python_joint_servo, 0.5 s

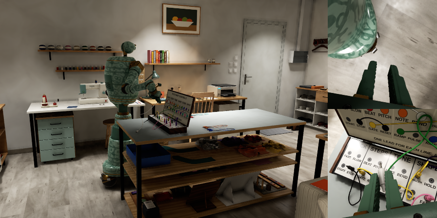R joints -44 22 89 93 136 -127 147, 35 -617 1012, 60 20 -77, 31 -95 -1, 10. L joints -13 10 -16 59 27 -60 27, 105 260 554, -19 0 -98, -1 100 0, 20. Torso joints 419. Base. Camera -1269 -2447 1404, 58 79 -20, 80 -59 1
right.servo_j([-0.775, 0.387, 1.555, 1.618, 2.377, -2.213, 2.565])
right.gripper.move(0.010)
left.servo_j([-0.224, 0.182, -0.275, 1.033, 0.471, -1.049, 0.464])
left.gripper.move(0.020)
torso.move(0.419)
base.move(0.000, 0.000, 0.000)

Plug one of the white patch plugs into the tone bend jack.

right.servo_j([-0.680, 0.718, 1.397, 1.348, 2.095, -2.402, 2.284])
right.gripper.move(0.000)
left.servo_j([-0.225, 0.183, -0.275, 1.035, 0.471, -1.049, 0.465])
